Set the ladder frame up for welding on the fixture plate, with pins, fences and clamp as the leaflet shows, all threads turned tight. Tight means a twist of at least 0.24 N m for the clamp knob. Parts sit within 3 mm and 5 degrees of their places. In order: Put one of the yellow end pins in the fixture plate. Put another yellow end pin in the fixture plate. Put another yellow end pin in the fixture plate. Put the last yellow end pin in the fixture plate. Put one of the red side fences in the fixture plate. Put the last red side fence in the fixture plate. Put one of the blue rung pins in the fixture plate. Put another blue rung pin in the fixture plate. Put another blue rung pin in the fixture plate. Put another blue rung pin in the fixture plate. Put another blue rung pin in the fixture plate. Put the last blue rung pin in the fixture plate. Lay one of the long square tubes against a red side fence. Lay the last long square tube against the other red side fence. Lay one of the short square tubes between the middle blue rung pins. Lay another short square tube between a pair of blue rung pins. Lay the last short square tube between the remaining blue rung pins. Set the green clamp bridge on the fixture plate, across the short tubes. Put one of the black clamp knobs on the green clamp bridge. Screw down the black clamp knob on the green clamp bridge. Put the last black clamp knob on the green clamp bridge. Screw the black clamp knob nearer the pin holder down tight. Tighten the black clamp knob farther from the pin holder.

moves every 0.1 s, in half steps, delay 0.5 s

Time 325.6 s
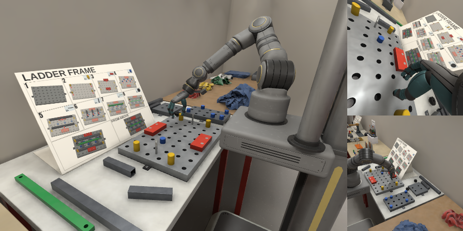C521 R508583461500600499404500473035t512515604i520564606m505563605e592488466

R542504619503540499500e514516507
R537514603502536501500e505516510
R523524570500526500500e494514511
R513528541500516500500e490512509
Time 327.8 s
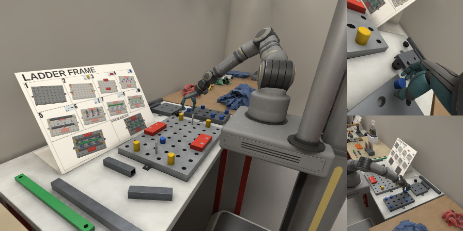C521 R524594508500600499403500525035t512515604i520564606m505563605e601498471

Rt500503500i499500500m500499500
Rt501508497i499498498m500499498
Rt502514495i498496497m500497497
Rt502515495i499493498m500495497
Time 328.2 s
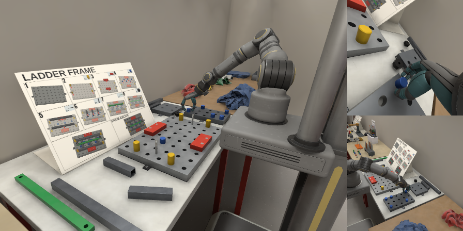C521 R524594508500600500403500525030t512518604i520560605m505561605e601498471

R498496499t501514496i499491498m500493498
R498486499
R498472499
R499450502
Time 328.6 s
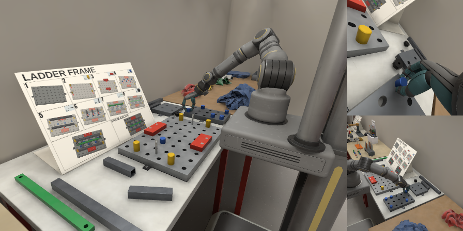C521 R524594508500600500403500525019t512523605i520555605m505555605e601498471

R498432499
R487422484501494498500
R473428464501486498500
R448448438500474500500
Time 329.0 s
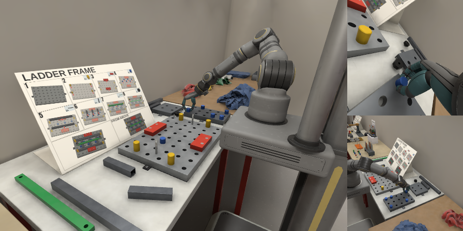C521 R524594508500600500403500525017t512525604i520555605m505554605e601498471

R431470415500464500500
R424486393500460500500
R430492383500462500500
R443496375500466500500
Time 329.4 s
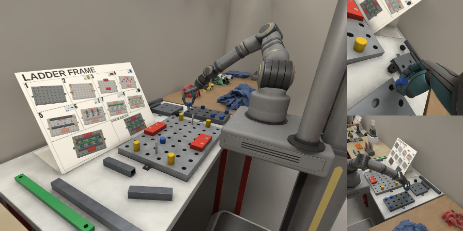C521 R523584507500600500403500525017t512525604i521554605m505554605e602492468

R455496373499468502500
R465496374498462499500e479496499
R471496375498456499500
R478496373498452499500
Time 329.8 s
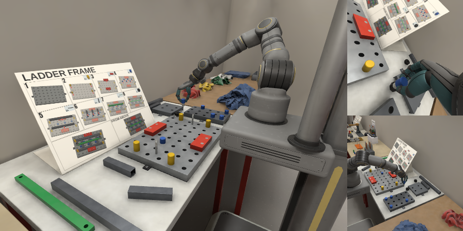C521 R513577494500600500400500507017t512525604i521554605m505554605e599488466

R480496367499452502500
R482496363499454502500
R485496360500456500500
R487496361498458499500
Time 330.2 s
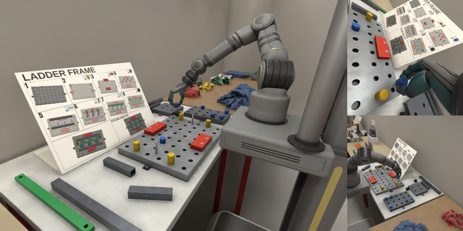C521 R504576472500600501401500486017t512525604i521554605m505554605e593485464

R487496361498458499500t503514496
R487496361498458499500
R487496361500458500500
R488504364500456500500
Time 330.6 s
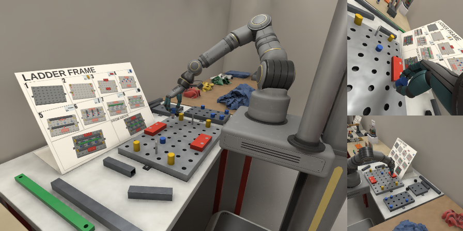C521 R501576450500600501409500459017t512525604i521554605m505554605e589486465

R488514374500456500500
R492536395498460499500
R493552419498468499500
R497556450497478501500
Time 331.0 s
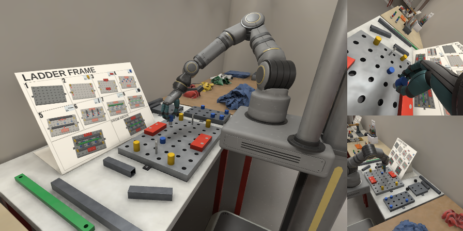C521 R498575426500600500422500437017t513525604i521554605m505554605e579485463

R498546476499486502500
R500526494
hold
hold
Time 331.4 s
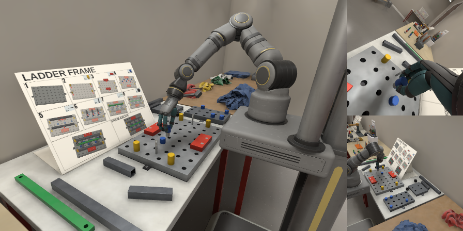C521 R496578403500600501441501419017t513525604i521554605m505554605e565487460

hold
R501502503498500499500
R501508504494500498500
R501518504t501514496
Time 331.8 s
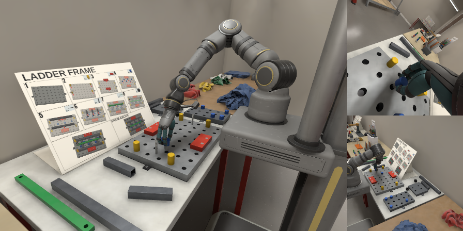C521 R496586397500600500450500414017t513525604i521554605m505554605e556492459

R499522504
R499520502
R500514500
hold
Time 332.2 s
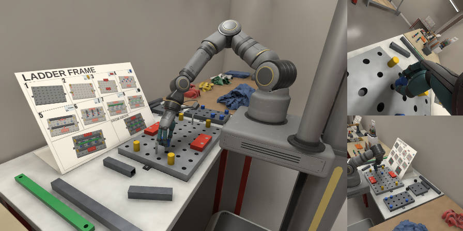C521 R496587397500600500450500413017t513525604i521554605m505554605e556493459

hold
R499500502
hold
hold
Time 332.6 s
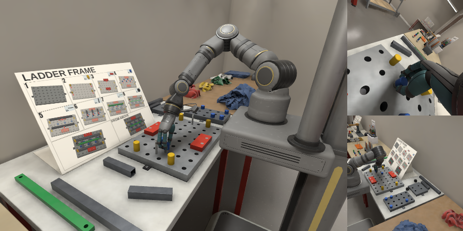C521 R496591397501600498450499413017t513525604i521554605m505554605e555496461

R502506501
R502514501
R502516501
R499514502t501511497i499494498m500496499
Rt500504499i500498499m500499499
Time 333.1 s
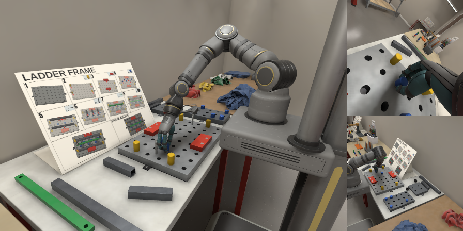C521 R496591397501600498450499413017t513525604i521554605m505554605e555497461

Rt500499500i500501500m500501500
Rt500499500
Rt500498500i500502500m500502500
Rt500498500i500503500m500503500
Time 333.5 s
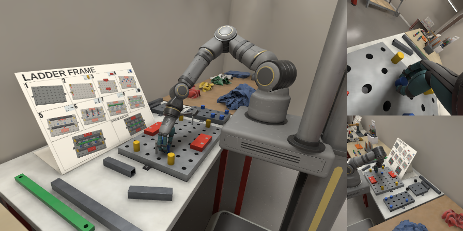C521 R496594397501600498450499414017t513525604i521554605m505554605e554498461

Rt500494500i500506500m500506500
Rt500493500i499506500m500506500
hold
Rt500497500m500503500
hold
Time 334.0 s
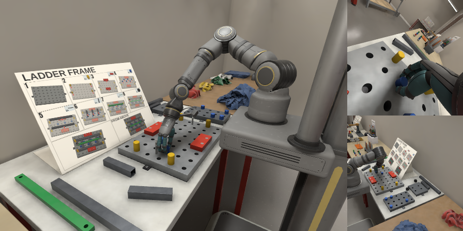C521 R496594397501600498450499413021t513522604i521556605m505556605e553498461

hold
R500498500
R502488501
R502470501
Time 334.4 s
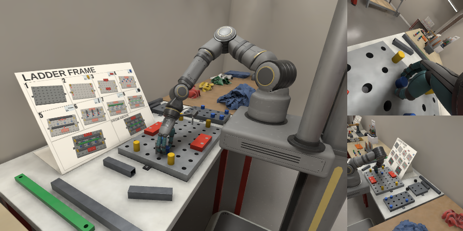C521 R496594397501600498450499413034t512516604i520563605m505562605e553498461

R502440501
R499412502500502500500
R498388510500506500500
R499380525500510500500
R500398559500516500500
R499428596500522500500e587486525
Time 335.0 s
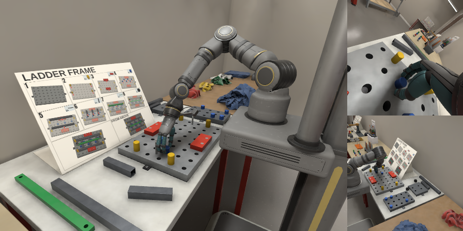C521 R496592397501600498450499414035t512516604i520563605m505563605e554497461

R501464626500526500500
R502488639500528500500
R517506640501528498500
R532514635501526498500
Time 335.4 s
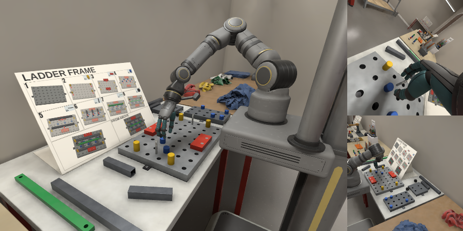C521 R496575398500600498447499415035t512516604i520563605m505563605e563489461

R553518628501524498500
R568518623500522500500
R582518615500526500500
R588518609501530498500
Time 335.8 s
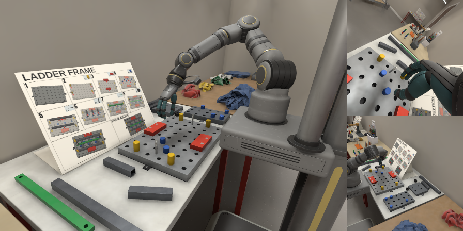C521 R496566417500600498436498423035t512516604i520563605m505563605e577488465

R595520601503534499500
R598520598503534499500
R604518593503532499500
R608518590501530498500
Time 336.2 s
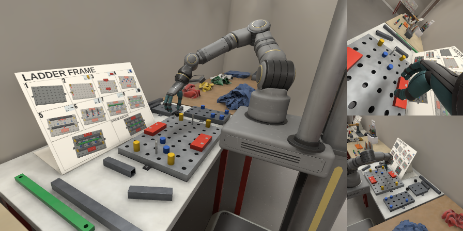C521 R503569440500600498425499434035t512516604i520563605m505563605e592491468

R608518588501528498500
R609518587501526498500e582524455
R610518585501526498500e571526456
R612518583501526498500
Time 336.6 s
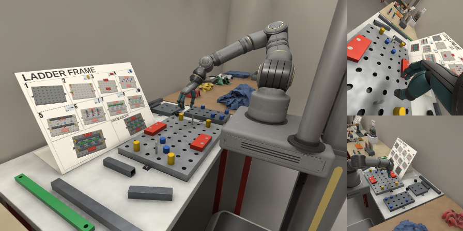C521 R519572458499600499414499449035t512516604i520563605m505563605e610492465

R612518583501526498500
R611518585501526498500
R610518585501526498500
R608520584501526498500
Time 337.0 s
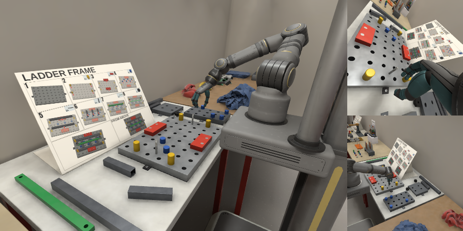C521 R538575473499600499406499465035t512516604i520563605m505563605e626494457

R600524577501526498500
R586530568501524498500
R558534545501518498500
R532534524
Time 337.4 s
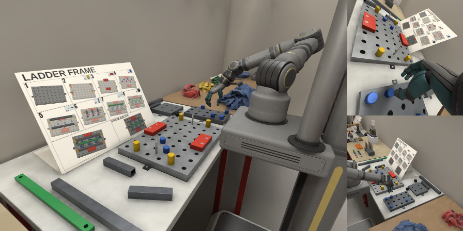C521 R558579488499600500402499480035t512516604i520563605m505563605e636499450

R509524510
R501512503500502500500
hold
hold
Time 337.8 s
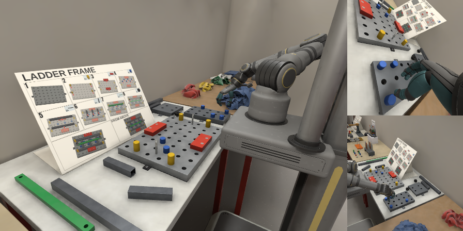C521 R575583501500600500400500495035t512516604i520563605m505563605e641503447

hold
hold
hold
hold
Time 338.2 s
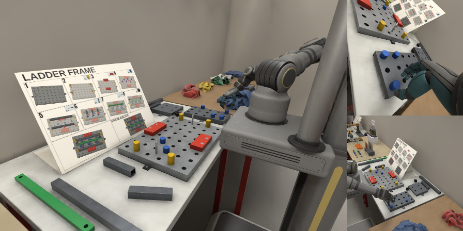C521 R580587505500600500400500499035t512516604i520563605m505563605e641506447

R497500501
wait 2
R497512501
R498526499
R498538499
R498540499
R497528501
hold
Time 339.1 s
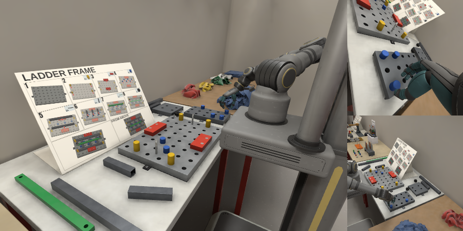C521 R579587505500600500400500500035t512516604i520563605m505563605e641506447

hold
Rt500503500i500498500m500498500
Rt500509500i500492500m500492500
Rt500512500i500488500m500489500
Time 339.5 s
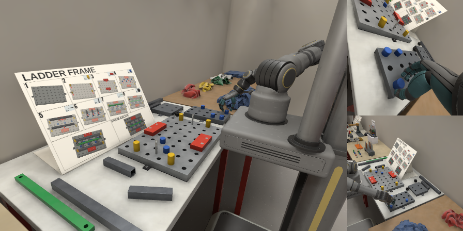C521 R579593505500600500400500500035t512516604i520563605m505563605e641509449

Rt500511500i500488500m500489500
Rt500501500i500500499m500501500
Rt501506498i499499499m500501499
Rt502513495i499497497m500498497
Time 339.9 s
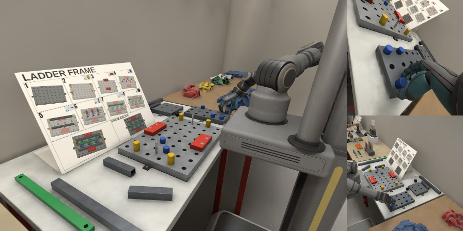C521 R579594505500600500400500500033t512517604i520562605m505562605e641510449

Rt502514495i499494498m500495498
R498498499t502515495i499491498m500493498
R498486499e505498493
R498470499
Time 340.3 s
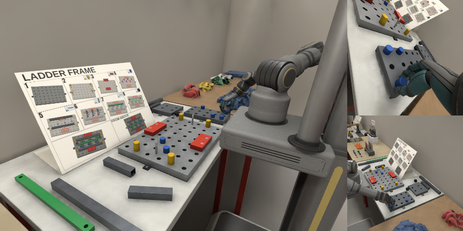C521 R579594505500600500400500500020t512523605i520555606m505555605e641510449

R497448501
R498430499501498498500
R494406500500496500500
R487392495500490500500
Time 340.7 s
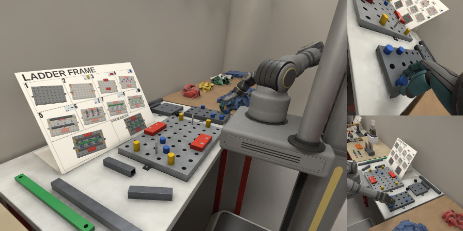C521 R579594505500600500400500500017t513525604i520555605m505555604e641510449

R461404484500480500500
R431432468500470500500
R400468453500464500500e474492531
R385494441500460500500
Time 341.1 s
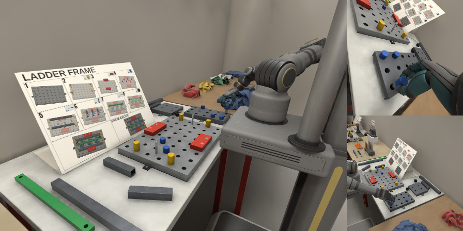C521 R579585505500600500400500499017t513525604i520555605m505555604e641506447

R384510426500462500500
R391514413500466500500
R404514407499466502500
R416514403497460501500
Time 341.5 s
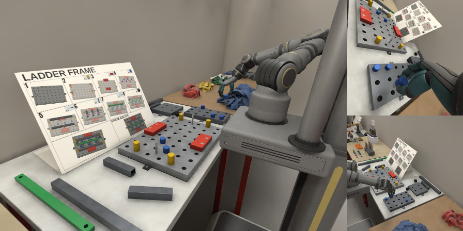C521 R572570501500600501401500487017t513525604i520555605m505554604e639499445

R423514402497456501500
R424516398500452500500
R423516389500452500500
R424516383500452500500
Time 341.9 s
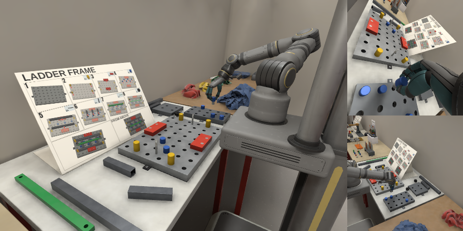C521 R553571488501600501406501466017t513525604i520555605m505554604e633498452

R427516380500454500500e427508548
R427516380499456502500
R427516378499456502500
R427516378499458502500
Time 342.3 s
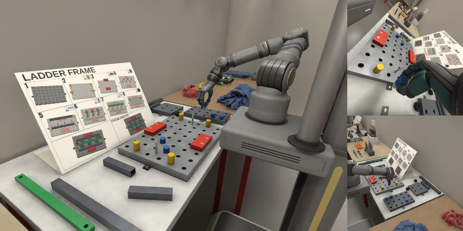C521 R539574471500600500418500442017t513525604i520555605m505554604e626498459

R427516378500458500500t501513496
R431516381500458500500
R435522391498460499500
R446528408497464501500
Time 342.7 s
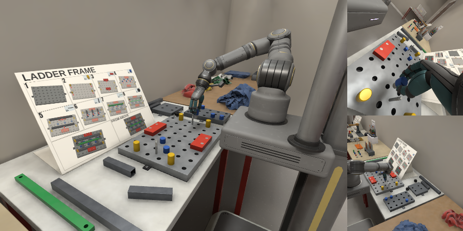C521 R526577450500600501437501422017t513525604i520555605m505554604e614498467

R462532439499474502500
R480532467499484502500
R493522489
R499510497
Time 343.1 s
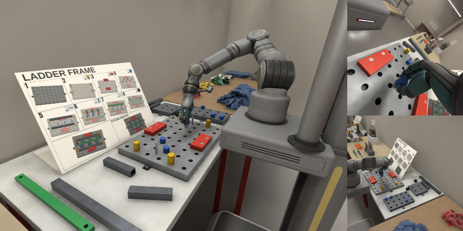C521 R514580429500600501459501409017t512525604i520555605m505554604e593499473

hold
hold
hold
hold
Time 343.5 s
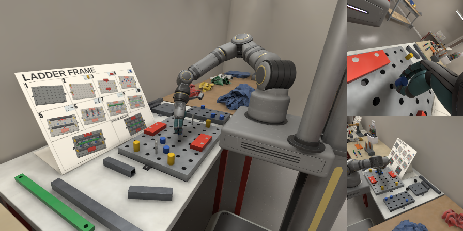C521 R508586419500600500473500404017t512525604i520555605m505554604e576504474

hold
R502498501
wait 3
R501504504494498500500
R501508504490498498500
R501516504490500498500
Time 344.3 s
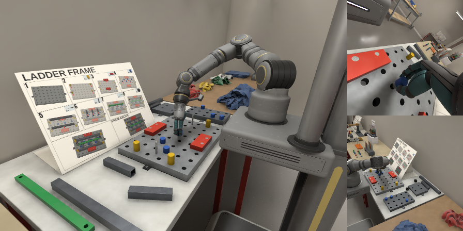C521 R508587419500600500474500404017t512525604i520555605m505554604e576505474

R501522503
R499522502
R500514500
R499508502
hold
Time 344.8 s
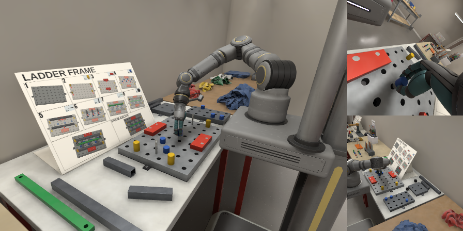C521 R508587419500600497474497403017t512525604i520555605m505554604e576507475

hold
hold
R500506500
R500512500
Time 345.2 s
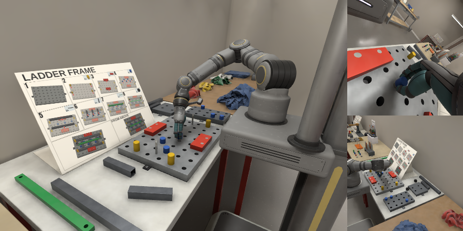C521 R508591419501600495474495404017t512525604i520555605m505554604e576510475

R500516500
R499514502t502510498i499493498m500495499
Rt501503499i500498499m500498499
Rt500499500i500501500m500501500
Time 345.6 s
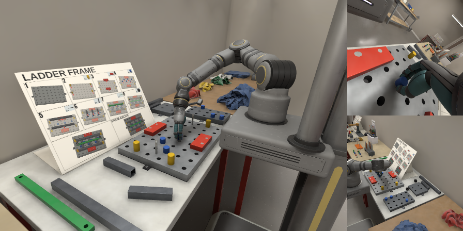C521 R508591419500600495474495404017t512525604i520555605m505554604e576510475

Rt500499500i500502500
Rt500498500i500502500m500502500
Rt500498500i500502500m500502500
Rt500494500i500506500m500506500
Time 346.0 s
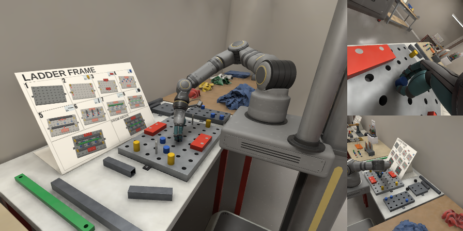C521 R508594419501600495474495404017t512525604i520555605m505555605e575511475

Rt500494500m500507500
Rt500494500m500505500
Ri499502500
R500498500
R500488500
R502472501
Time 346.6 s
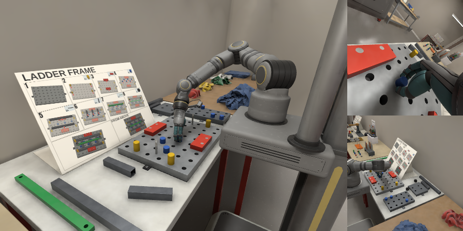C521 R508594419501600495474495404024t512522604i521559605m506558605e575511475

R502446505500502500500
R503428516500506500500e535472498
R506436543500516500500
R507456573500526500500
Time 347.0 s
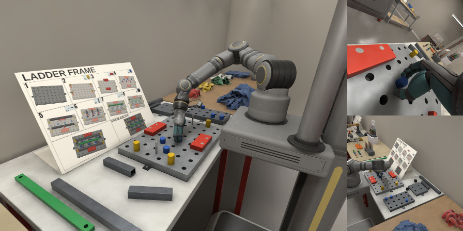C521 R508594419501600495474495404034t512516604i520563605m506563605e575511475

R511480604501536498500
R514492624501540498500
R517500634501544498500
R518502638501544498500
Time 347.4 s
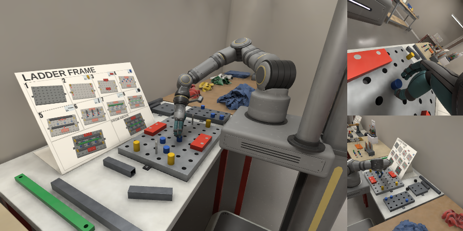C521 R508587420500600495473496404035t512516604i520563605m506563605e578507475

R520502637503544499500
R525502635503544499500
R532502633503544499500
R537502631503544499500
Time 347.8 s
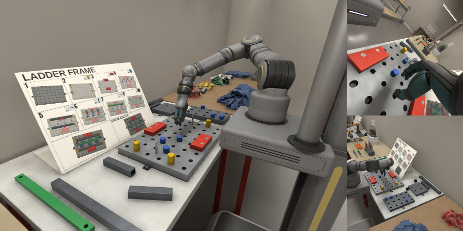C521 R510581435500600496456496410035t512516604i520563605m506563605e590505475

R544502629503544499500e546506489
R550500627503544499500e545508489
R559502624503544499500
R564502621503544499500
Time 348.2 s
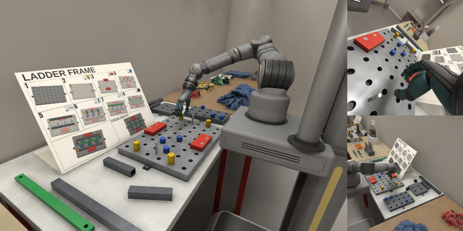C521 R513581459499600496434497425035t512516604i520563605m506563605e600505474

R570502617503542497500
R573500616503542499500
R575500615503542499500
R575504610503544499500
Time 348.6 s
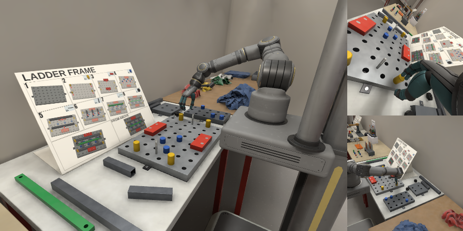C521 R521582481499600497416498445035t512516604i520563605m506563605e609506472

R566510599503540499500
R555518582503536499500e510518502
R536524554501526498500e508520503
R519528528501516498500
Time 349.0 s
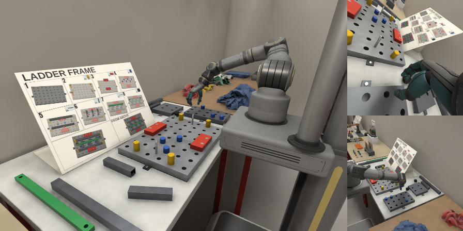C521 R532582502499600499405499468035t512516604i520563605m506563605e615506470

R507522511
hold
hold
hold
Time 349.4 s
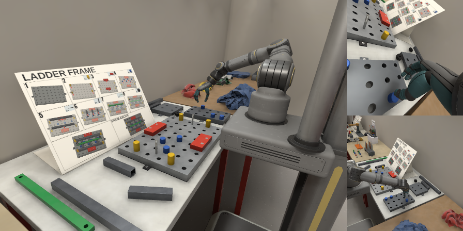C521 R544583520499600500400499492035t512516604i520563605m506563605e618508469

hold
hold
hold
R496498499
